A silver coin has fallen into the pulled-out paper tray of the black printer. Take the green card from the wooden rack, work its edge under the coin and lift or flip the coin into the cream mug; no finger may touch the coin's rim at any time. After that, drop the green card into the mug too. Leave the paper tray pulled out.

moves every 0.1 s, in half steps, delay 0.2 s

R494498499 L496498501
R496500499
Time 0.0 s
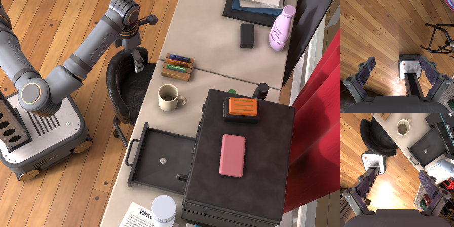C565 R468775427500600500552500415106e412746375 L432844601500600500552500415106e363789559

R504504499502504498500
R518514501503508493500
R537526502506514489500 L498498498
R556540505510520486500
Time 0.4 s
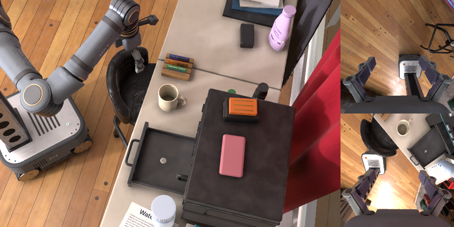C565 R469775427500600501551500414106e412748375 L432844601500600500552500415106e363789559

R572552508513526481500
R586566513515534479500
R595580518514538477500
R598596526512542478500
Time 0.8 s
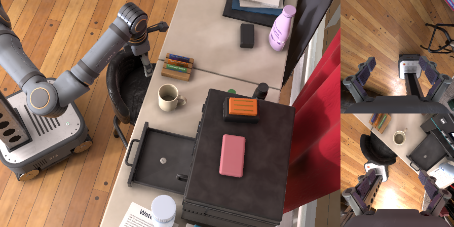C565 R479783428508599506540502409106e414755378 L432844601500600500552500415106e363789559

R595608532511546480500
R589620543509548482500
R576628554507546484500
R562634564504544485500
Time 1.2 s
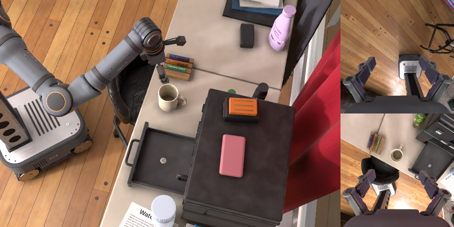C565 R496799432521597510517506402106e418773387 L433844601500600500552500415106e363789559

R546636577500540488500 L496498501
R528630589496534489500
R511620598492528491500
R499606602490524492500
